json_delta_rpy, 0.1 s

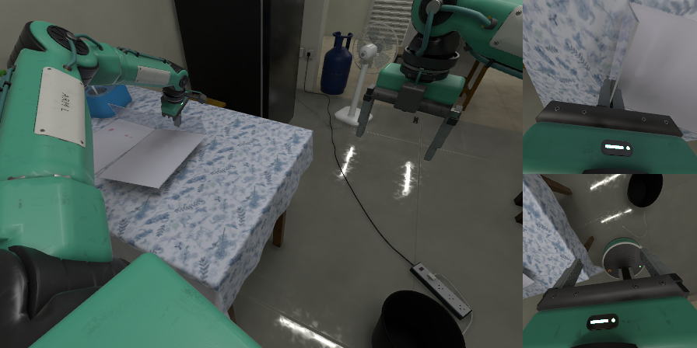R 571 88 311, 0 0 -100, 0 -100 0, 110. L 598 799 82, 10 32 -94, -91 -35 -22, 2. Camera 122 53 574, 59 44 -67, 60 -80 0

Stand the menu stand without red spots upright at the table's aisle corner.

{"left": {"position": {"x": -1.2, "y": -6.6, "z": 3.1}, "rotation": {"roll": -1.9, "pitch": 0.3, "yaw": 3.8}, "grip": 0.00}}
